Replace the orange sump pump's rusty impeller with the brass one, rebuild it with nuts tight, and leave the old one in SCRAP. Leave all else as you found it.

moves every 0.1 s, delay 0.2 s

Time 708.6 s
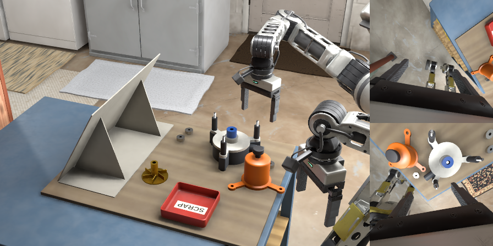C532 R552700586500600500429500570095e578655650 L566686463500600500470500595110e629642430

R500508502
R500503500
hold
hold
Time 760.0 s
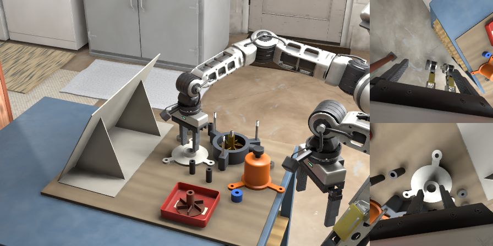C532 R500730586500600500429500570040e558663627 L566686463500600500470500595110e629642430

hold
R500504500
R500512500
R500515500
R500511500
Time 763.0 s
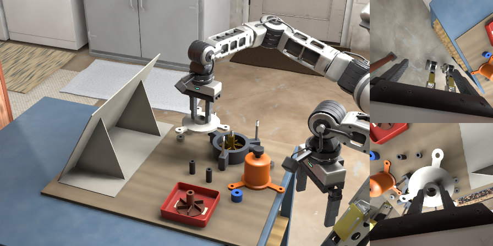C532 R511703586499600500413500549038e564653633 L566686463500600500470500595110e629642430

R541494501500472499500
R532511501500478500500
R520518501500486500500e507507511
R509514500500494499500e503502504
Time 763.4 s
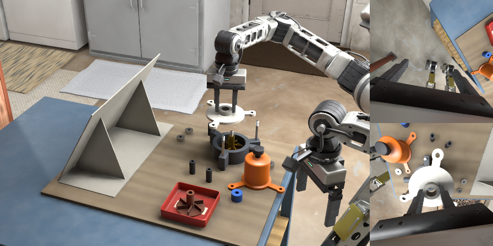C532 R529698586499600500400499508038e571653642 L566686463500600500470500595110e629642430

R502506499
hold
hold
R499500500
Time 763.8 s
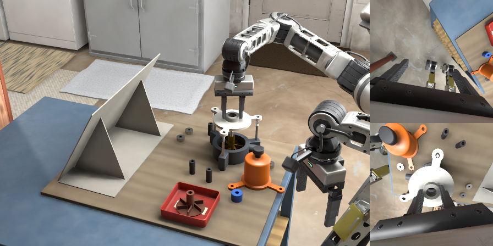C532 R532703586500600500400500500038e573655645 L566686463500600500470500595110e629642430

hold
R500500500
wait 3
R500502500
R500504501
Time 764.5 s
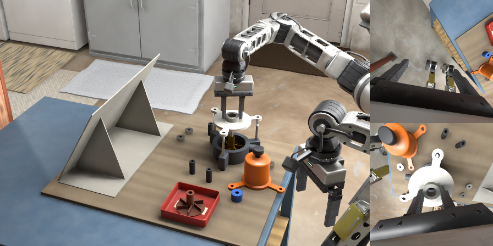C532 R532703586500600500400500500038e573655645 L566686463500600500470500595110e629642430

R500506501
R500507500
R500509500
R500511500
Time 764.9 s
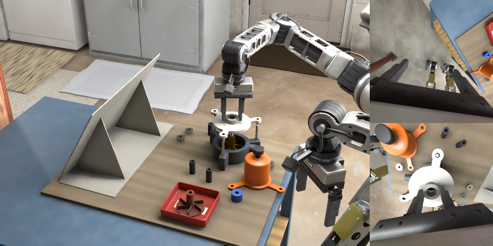C532 R532705586500600500400500500038e573656646 L566686463500600500470500595110e629642430

R500511500
R501509500
hold
R500501500
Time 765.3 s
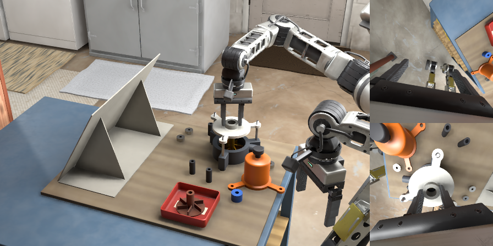C532 R532710586500600500400500500038e573658646 L566686463500600500470500595110e629642430

hold
hold
R500506500
R500512500
R500517500
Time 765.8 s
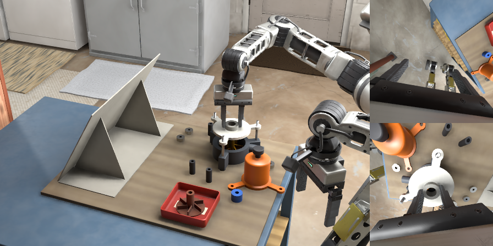C532 R532711586500600500400500500038e573658646 L566686463500600500470500595110e629642430

R500519500
R500518500
R500515500
R500510500
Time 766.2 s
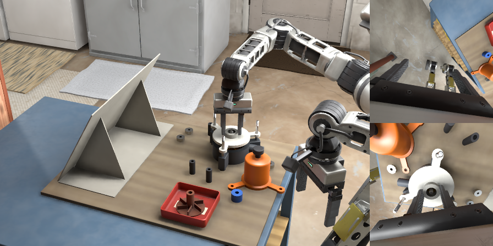C532 R532719586500600500400500500038e572660646 L566686463500600500470500595110e629642430

R500506500
R500504500
hold
hold
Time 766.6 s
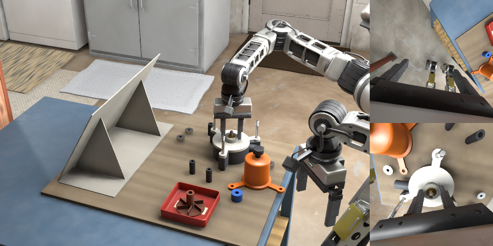C532 R532722586500600500400500500038e572662646 L566686463500600500470500595110e629642430

R500504500500500500520
hold
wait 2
R500494499
R498484498
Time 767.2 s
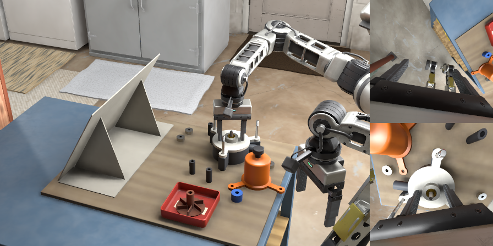C532 R532723586500600500400500500058e572662646 L566686463500600500470500595110e629642430

R492480488500504500500e493487488
R483485474500508500500
R478494462500511500500
R479503453500513500500
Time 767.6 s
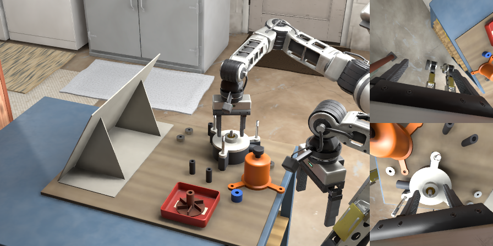C532 R531718584500600500400500502058e570659644 L566686463500600500470500595110e629642430

R485507448500514500500
R493508446500513501500
R503508446500513501500e485496455
R512508448500514500500e490495458
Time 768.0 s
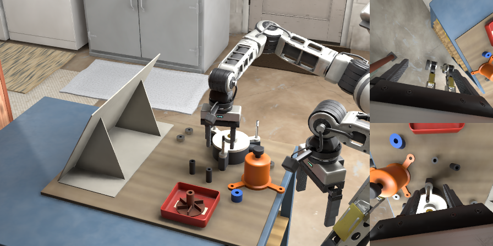C532 R522718565501600500402501521058e559656626 L566686463500600500470500595110e629642430

R519510451500514500500
R524512456499513500500
R522514467499510501500
R513517483500505501500
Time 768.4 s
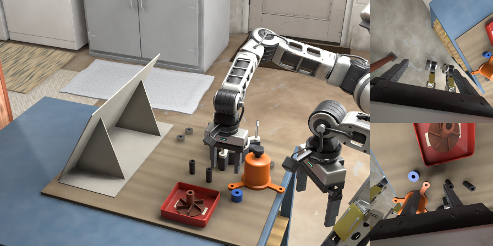C532 R526722542500600501409500540058e554655607 L566686463500600500470500595110e629642430

R505516493500502500500
R501510498
hold
hold
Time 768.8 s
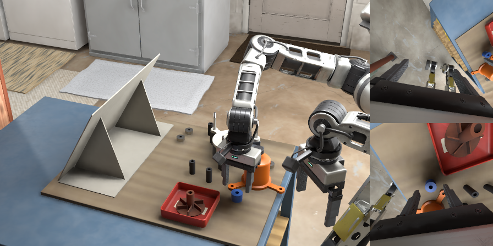C532 R532728532500600500413500549058e552657599 L566686463500600500470500595110e629642430

hold
R501510500500500500490
R501519500
R500518500
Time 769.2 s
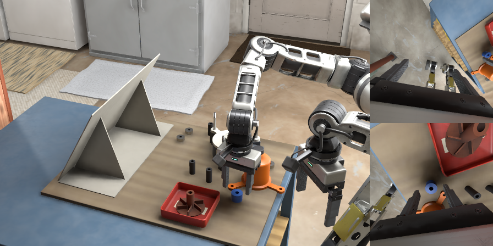C532 R532729532500600500413500549057e552657599 L566686463500600500470500595110e629642430

R499511500
R500506500
hold
hold
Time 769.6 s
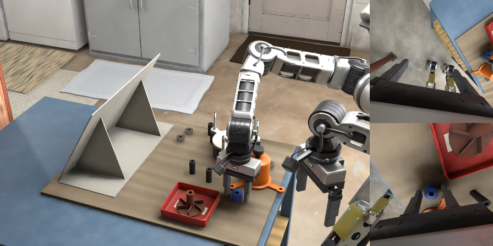C532 R532736532500600500413500549048e552661599 L566686463500600500470500595110e629642430

hold
R500500500500500500460
R500500500500500500460
R500500500500500500463
hold
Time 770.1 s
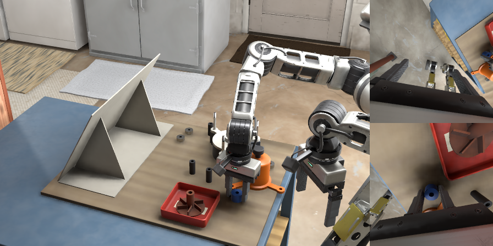C532 R532736532500600500413500549029e552661598 L566686463500600500470500595110e629642430

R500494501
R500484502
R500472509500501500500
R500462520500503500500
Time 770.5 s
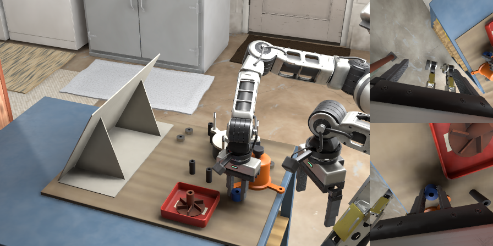C532 R532735532500600500413500549029e552660599 L566686463500600500470500595110e629642430

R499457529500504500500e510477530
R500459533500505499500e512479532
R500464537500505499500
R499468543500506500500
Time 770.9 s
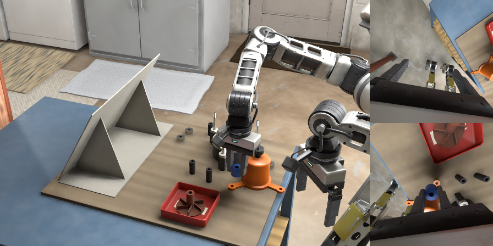C532 R532718542499600500415500553029e555653608 L566686463500600500470500595110e629642430

R499474547501506500500
R499482548501507500500
R499491549500507499500
R499500552500507499500
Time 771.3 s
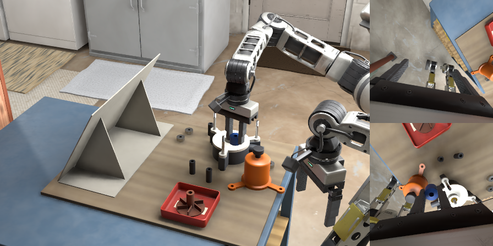C532 R532705561500600500420500561029e562648625 L566686463500600500470500595110e629642430

R499510548501506500500e520512535
R500519538501505500500
R500519523501504500500
R500514510
